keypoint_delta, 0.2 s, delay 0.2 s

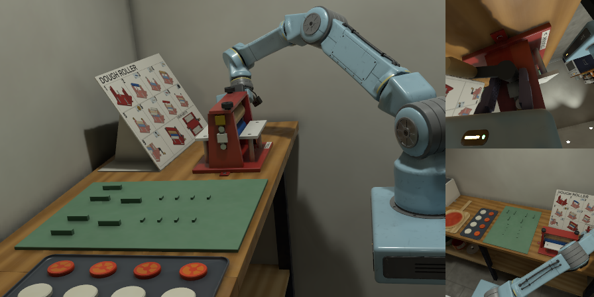R 24 389 1575, 1 82 -57, 96 -16 -23, 33. Base. Camera 469, -3 29 96, 99 11 0

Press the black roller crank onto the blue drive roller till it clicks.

R501494504500499500500499500 B500500500
